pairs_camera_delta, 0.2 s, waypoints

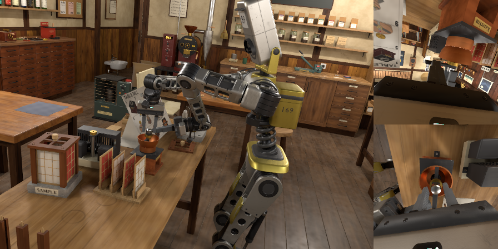R -163 21 1349, -11 94 32, -99 -9 -7, 36. L -127 25 1410, -99 17 -3, 8 34 -94, 0. Base. Camera 663, 11 -94 -33

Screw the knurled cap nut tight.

R: position x=+0 y=+0 z=+0 rotation rx=+3.7 ry=-28.2 rz=-9.8 | L: position x=+0 y=+0 z=+0 grip=+1 | base forward=+0 left=+0 turn_left=+0.0
